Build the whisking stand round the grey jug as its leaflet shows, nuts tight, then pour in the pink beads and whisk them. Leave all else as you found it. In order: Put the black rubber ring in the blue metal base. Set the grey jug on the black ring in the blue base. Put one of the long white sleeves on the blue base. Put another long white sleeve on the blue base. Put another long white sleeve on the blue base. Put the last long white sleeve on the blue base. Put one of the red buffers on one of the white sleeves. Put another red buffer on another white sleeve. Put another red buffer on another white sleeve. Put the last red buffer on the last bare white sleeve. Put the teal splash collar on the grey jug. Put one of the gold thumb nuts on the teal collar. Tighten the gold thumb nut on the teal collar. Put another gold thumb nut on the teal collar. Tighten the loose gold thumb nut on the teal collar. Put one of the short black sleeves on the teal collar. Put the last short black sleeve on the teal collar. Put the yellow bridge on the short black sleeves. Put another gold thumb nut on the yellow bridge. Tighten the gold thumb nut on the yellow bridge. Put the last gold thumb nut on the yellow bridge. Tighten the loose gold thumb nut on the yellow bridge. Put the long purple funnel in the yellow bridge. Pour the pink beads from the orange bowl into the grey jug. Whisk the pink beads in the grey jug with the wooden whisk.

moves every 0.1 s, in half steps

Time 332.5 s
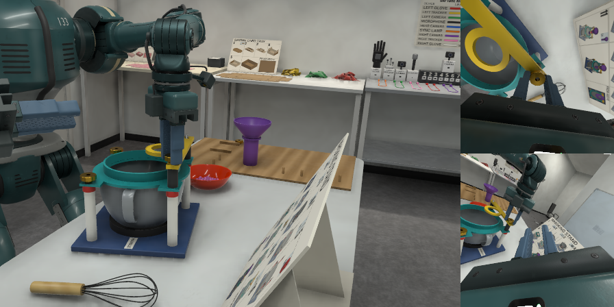C517 R447532396580501560543429444020e337532397 L474564440501600499546499411029e473506517

L499500504500614500500
L500500500500496500500
hold
hold
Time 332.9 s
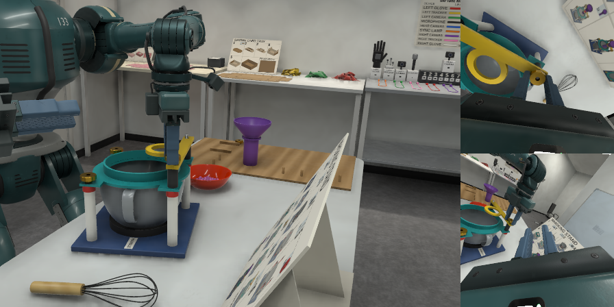C517 R447532396580501560543429444020e337532397 L474564441500600500527500404029e473507517

hold
hold
L502500501500512500500
L502500501500526500500
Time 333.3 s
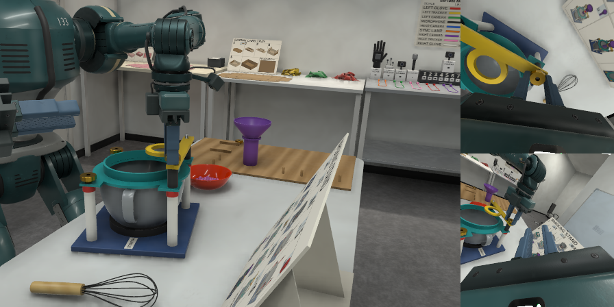C517 R447532396580501560543429444020e337532397 L474564441500600500523500403028e473507517

L500500503500536500500
L499500502500540500500
L499500502500542500500
L499500502500540500500
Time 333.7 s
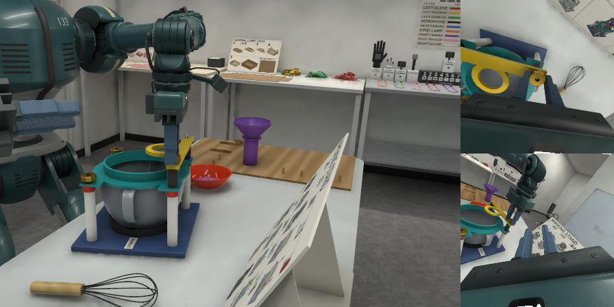C517 R447532396580501560543429444020e337532397 L474564441500600499497499400029e473508517

L499500502500540500500
L499500502500536500500
L500500503500522500500
hold
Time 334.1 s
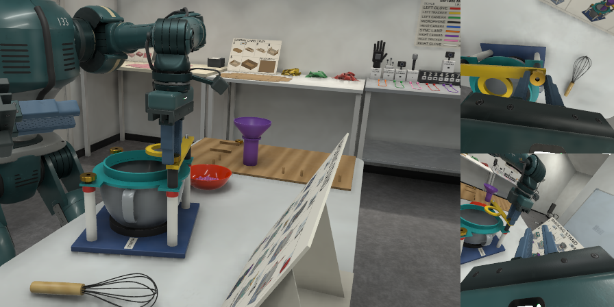C517 R447532396580501560543429444020e337532397 L474564441500600499478499402028e474508517

hold
L499500502500502500515
L499500502500502500513
hold
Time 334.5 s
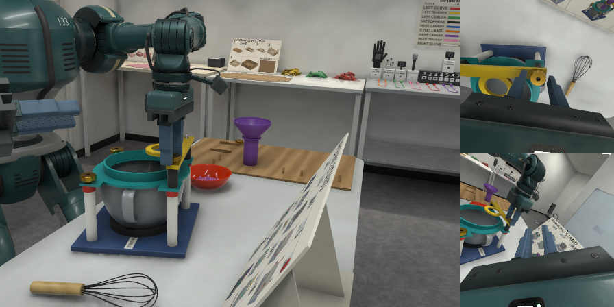C517 R447532396580501560543429444020e337532397 L474564441500600499477499403041e474508517

hold
hold
hold
L500478500
L502456504500498500505
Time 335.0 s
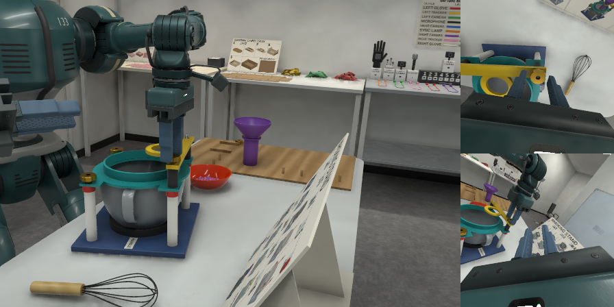C517 R447532396580501560543429444020e337532397 L474562441500600499477499403041e474507517

L505436524500494500500
L509430549500490500500
L515438584500486500497
L519454612500484500500
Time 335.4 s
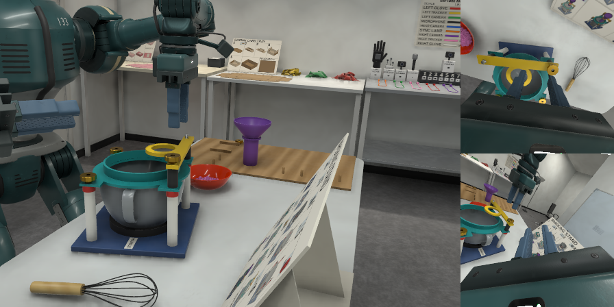C517 R447532396580500560543429444020e337532397 L477548454501600499485499401043e479500527

L523472630502482501500e544478625
L524486635502480501500
L524496635502478501500
L524502635502476501500
